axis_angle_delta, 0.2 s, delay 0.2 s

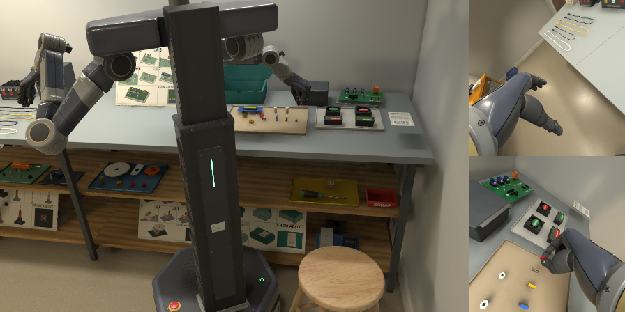R 183 -473 881, 12 -7 -99, -51 -86 0, 0, tips 14 40 124, 17 54 125, 6 45 64, -10 41 57, -22 41 51. L 273 471 1026, 0 0 -100, -58 -82 0, 96, tips 15 12 123, 21 -106 124, 4 -106 125, -13 -107 122, -28 -104 102. Base. Camera -1222 242 1545, 83 -25 -50, -32 -95 -6

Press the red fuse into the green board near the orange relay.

right position: 0.7 -10.8 1.8; rotation: 0.06 0.06 -1.00 3.6; thumb: 0.5 2.5 -1.2; index: 0.5 -2.6 -1.3; middle: 0.0 0.0 0.0; ring: 0.0 0.0 0.0; little: 0.0 0.1 -0.1
left position: 0.0 -0.1 0.0
base: 0.0 0.0 0.0
